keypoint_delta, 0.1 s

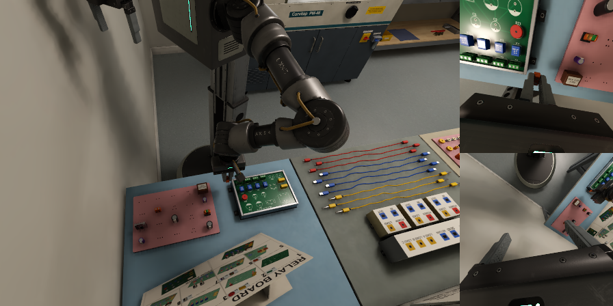R -285 300 625, 0 100 0, 88 0 -47, 110. L 25 729 428, 0 100 0, -98 0 -21, 12. Camera 813, 4 80 60, 100 -5 0

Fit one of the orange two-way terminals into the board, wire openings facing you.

R501500500499500500498500500 L555500512508500492490500510
